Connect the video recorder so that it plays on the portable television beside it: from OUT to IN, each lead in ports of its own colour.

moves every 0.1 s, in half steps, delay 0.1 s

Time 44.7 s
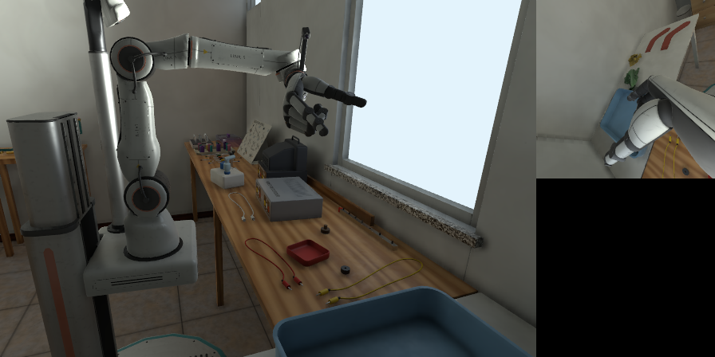C517 R540514430575534443434534433097t521484675i522643678m509562605r486557594l470555585e414486465

hold
hold
R500508498508500502500t500502500i499500500
R502520496516500504500t500507501i500495500
R504536494526500506500t500512501i500490500
R506550494532500506500t500515501i500489500
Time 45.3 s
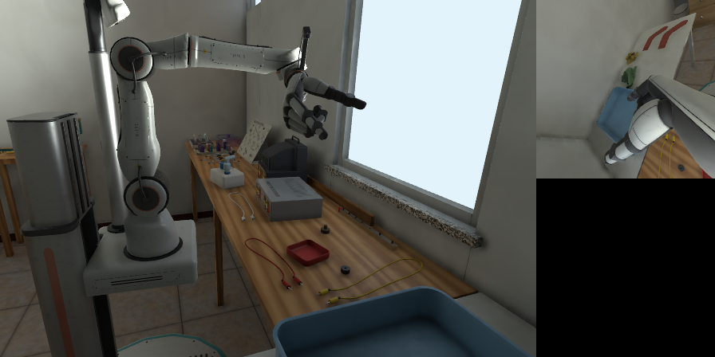C517 R540517430575539446434538435089t522489676i521639679m509562605r486557594l470555585e414486465

R506556492536502505500t500513500i500490499
R506556492536502505500t500512500i500489500
R506554492536504505500t500512500i500489500
R506556492536504505500t500513500i500487500
R508558492536506503500t500511500i500488495
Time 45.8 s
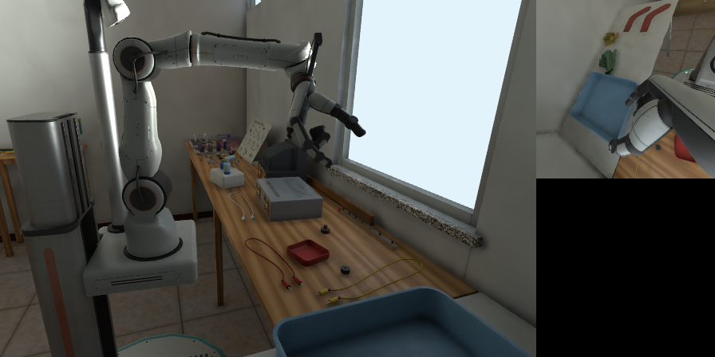C517 R542534428571558460430553453058t522511677i522620678m509562605r486557594l470555585e418486465

R506562492536508503500t500509496i500488487
R506564492536510505500t500509490i502488480
R508564492534512506500t501510483i502490485
R508564492532514506500t501506487i502491492
R508566494532516508500t500503490i501491498
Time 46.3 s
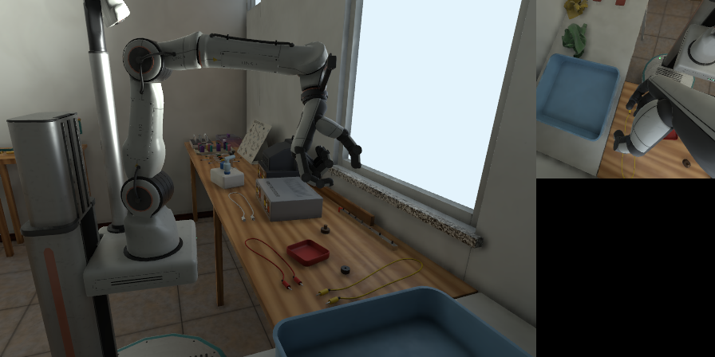C517 R545552427565571474424562479030t523529663i524599657m509562605r486557594l470555585e427487464

R508566494530518508500t501507494i501494500
R510568494528520510500t501511496i500495500
R510568494526522512500i500496500
R510568494524522514500t501507500i500497500
R510566494522522516500t500502500
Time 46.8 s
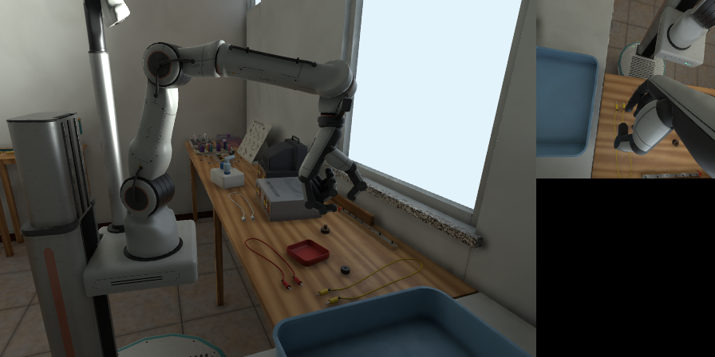C517 R547571426554582483418556511014t524540655i525590657m509561605r486557594l470555585e442491459

R510568494520522518500t500501500
R512566494518524520500t500502500
R510564496516524522500t501501499i501496499m500500499r500500499l501500499
R512562496514524522500t500501500i500499500m500500501r499500500l501500500
R512562496510524522500t500501500
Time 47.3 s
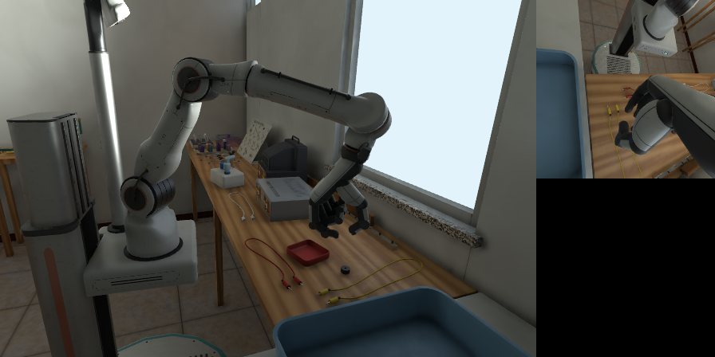C517 R549590425534593489415535538010t524543655i525588657m509561604r486557593l470555584e462501451

R512562494508524522500m500501501r500500501
R510562496508524522500
R510560496506524522500
R510560496504524522500
R510558496504524520500
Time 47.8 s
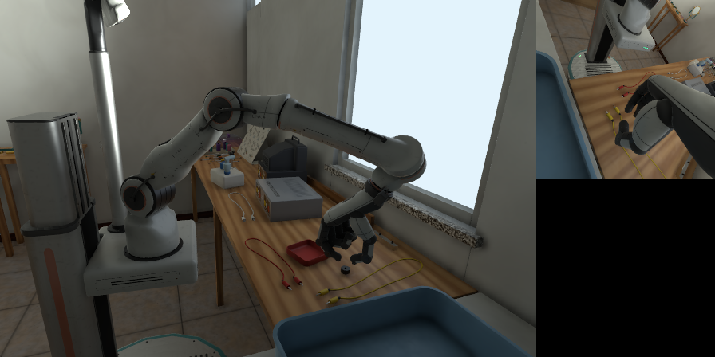C517 R552607424510599491421513560010t524544655i525589657m509562605r486557594l470555585e480519443

R508556496504522518500
R506548498502516514500
R504538500500508508500
R500522500500504504500
R498508500
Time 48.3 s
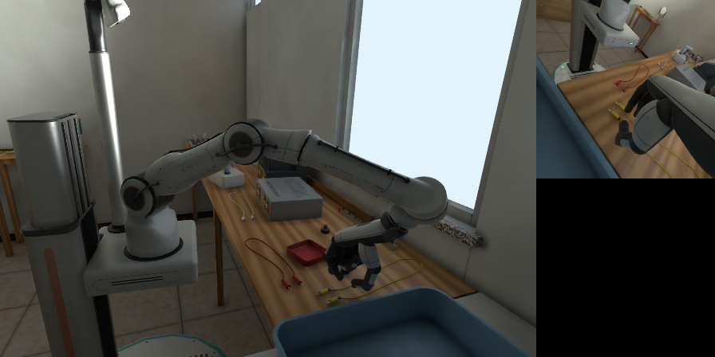C517 R553621423494600494430500571010t524544655i525589657m509562605r486557594l470555585e489534439

hold
hold
R498498502
hold
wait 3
R496496502
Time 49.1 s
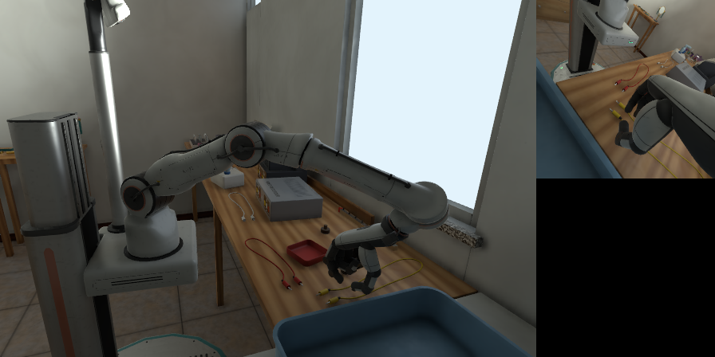C517 R553621423494600494430500572010t524544655i525589657m509562605r486557594l470555585e489534439

hold
hold
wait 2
R500502504
R500504506500498500500
R500506508500496500500
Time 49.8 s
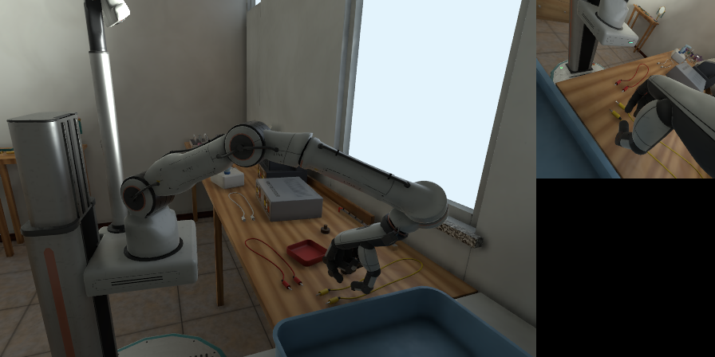C517 R553622424494600494430500572010t524544655i525589657m509562605r486557594l470555585e489534439

R498506508500496500500
R498506510500496500500
R500506510
R500506508500496500500
R498506508
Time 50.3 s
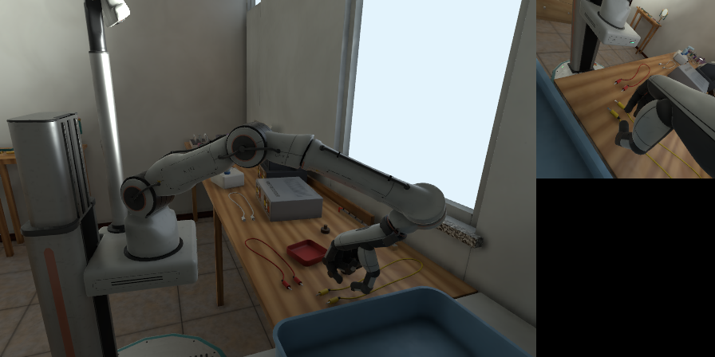C517 R553624426494600494428500569010t524544655i525589657m509562605r486557594l470555585e490534441

R498506510500498500500
R500506510500496500500
R500506508
R498506508500496500500
R498504508
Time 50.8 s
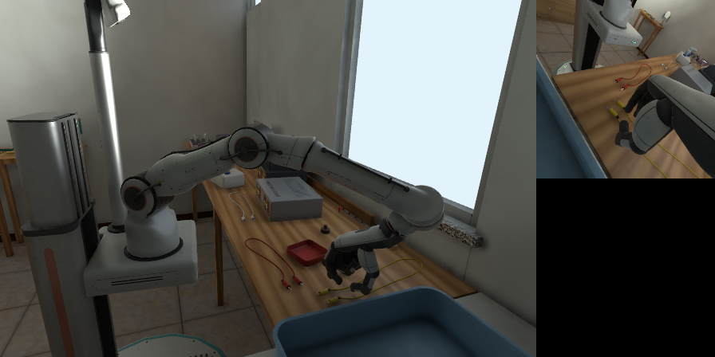C517 R554626428494600494426500567010t524544655i525589657m509562605r486557594l470555585e490535442

R500504510500498498500
R500506508500496498500
R498506508
R500506508500498500500
R500506508500498500500
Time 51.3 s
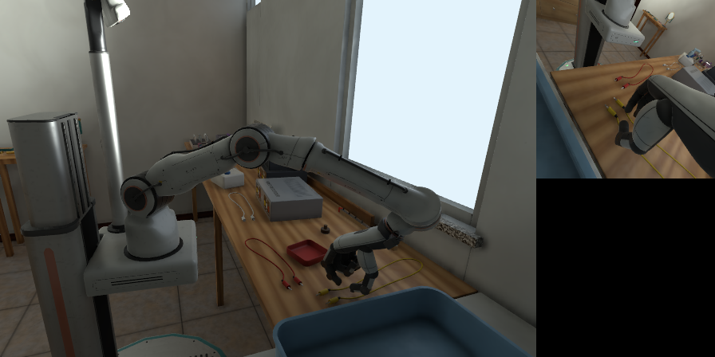C517 R554628430494600493424500565010t524544655i525589657m509562605r486557594l470555585e491535443

R500508508
R498508506
R498508504
R498508504
R498508504
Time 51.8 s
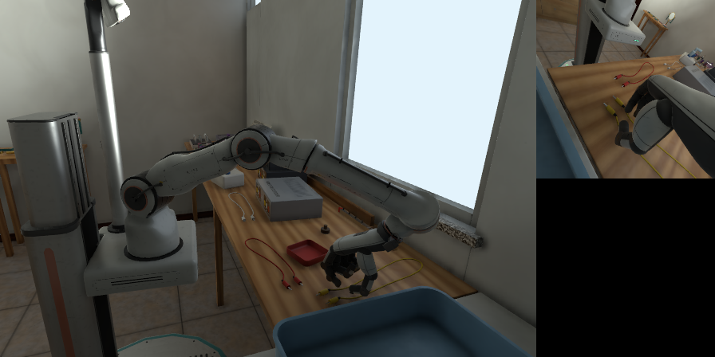C517 R554631432494600493423500564010t524544655i525589657m509562605r486557594l470555585e492536444

R498510502
R498510500
R498510500
R498508502
R498508502
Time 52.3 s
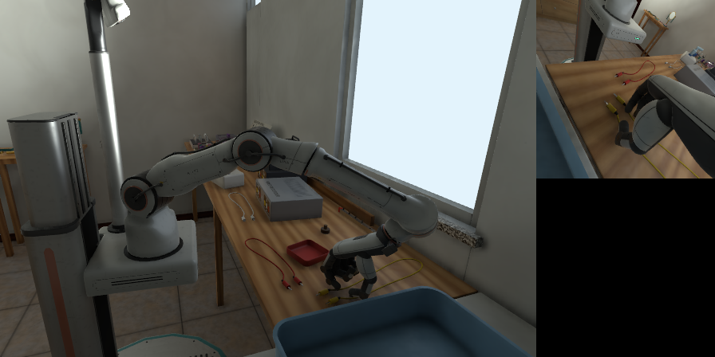C517 R554634432494600493423500564010t524544655i525589657m509562605r486557594l470555585e492538444

R498510500
R498510500
R498508500
R498508500
R498498500
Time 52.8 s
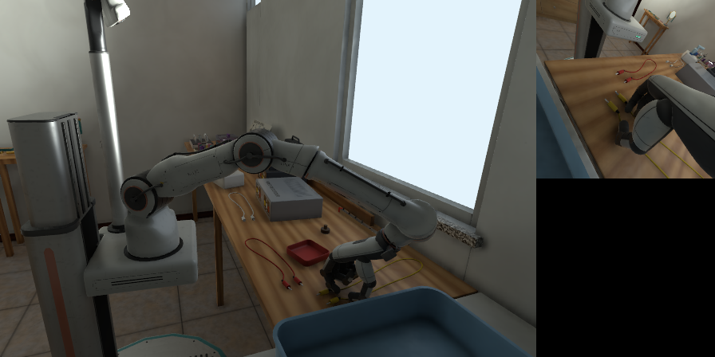C517 R554636432494600493423500564009t524545654i525589657m509562605r486557594l470555585e493539444

Ri500500499
hold
hold
hold
hold
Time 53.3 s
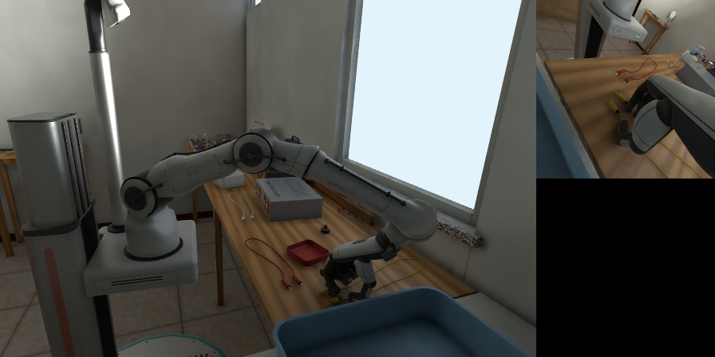C517 R554636432494600493423500564010t524544655i525589656m509562605r486557594l470555585e493539444

R496498494
R494496488
R490496486
R486496486
R482496488
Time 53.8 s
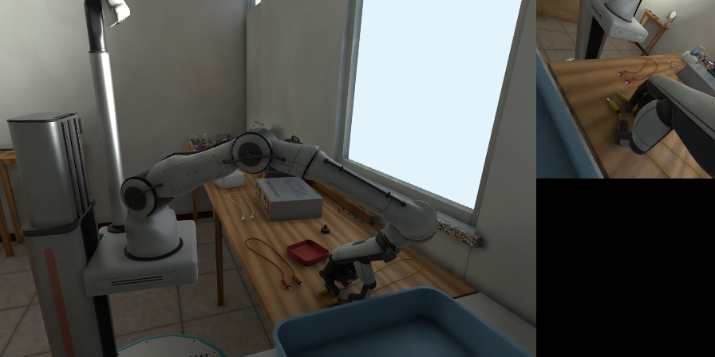C517 R553636430494600493423500564010t524544655i525589656m509562605r486557594l470555585e492537443

R480498488
R480500488
R482498490
R484500492
R488502494
